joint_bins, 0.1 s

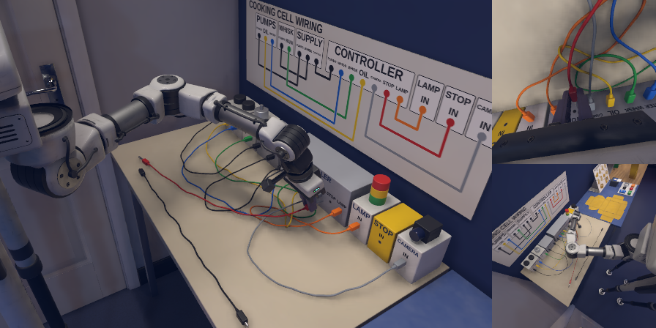R joints -34 92 94 104 -72 -79 -73, 790 -154 55, 34 0 -94, 0 100 0, 13. Torso joints 578. Base. Camera 237 -749 715, 43 71 -56, 86 -52 0

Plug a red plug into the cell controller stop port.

131 128 128 125 128 128 128 0 128 128 128 128
